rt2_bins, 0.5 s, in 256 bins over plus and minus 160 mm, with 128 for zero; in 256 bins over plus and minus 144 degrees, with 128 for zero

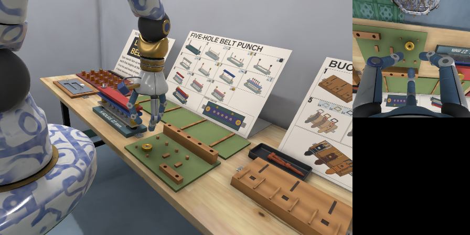R 377 -20 96, 0 0 -100, 41 91 0, 39, tips 0 -27 147, 24 14 146, -24 14 147. Base. Camera 29 -448 386, 66 61 -44, 71 -69 10

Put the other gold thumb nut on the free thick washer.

0 127 126 98 128 128 162 185 128 128 128 128 128 128 128 128 128 128 128 128
